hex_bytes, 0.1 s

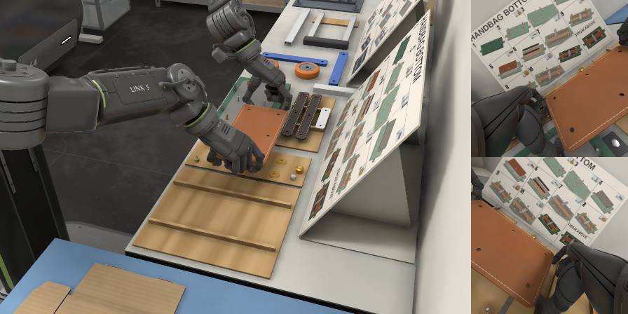R -10 613 768, 4 99 13, 95 0 -32, 39, tips 12 4 96, 12 75 97, 5 37 63, -8 34 55, -18 33 50. L 57 611 965, -4 99 -14, -95 1 31, 39, tips 12 -4 96, 13 -75 97, 6 -37 63, -8 -34 55, -18 -33 50. Base. Camera 663, -1 61 79, 100 2 0

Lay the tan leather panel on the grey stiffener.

8E17B982380080080081280080080080080080080080080080080080080080080071B8477D3800800800839800800800800800800800800800800800800800800800800800800
